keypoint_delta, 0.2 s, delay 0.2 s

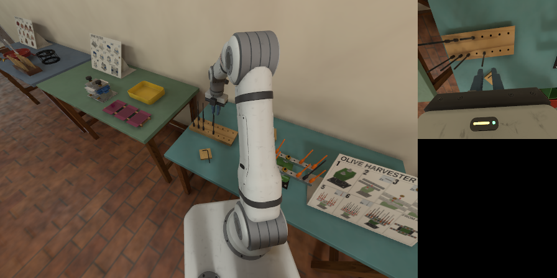R 40 576 647, 1 100 1, 87 0 -50, 18. Base. Camera 807, 0 79 62, 100 0 0

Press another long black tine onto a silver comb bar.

R489512510499499502499500502 B500500500
